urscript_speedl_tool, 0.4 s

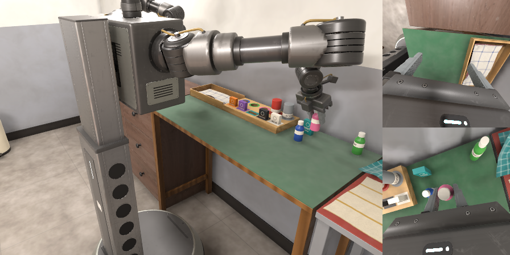R 460 425 915, 40 88 25, 51 1 -86, 33. L -75 380 1446, 1 100 0, 88 0 47, 110. Base. Camera 547, -1 44 90, 100 2 0

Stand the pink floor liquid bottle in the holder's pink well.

speedl(in_tool([0.011, -0.122, -0.041, 0.02, 0.00, -0.03]), a=5) # right
rq_move(184) # right
speedl(in_tool([0.000, 0.000, 0.000, 0.00, 0.00, 0.00]), a=5) # left
rq_move(0) # left
set_base([0.000, 0.000, 0.000])
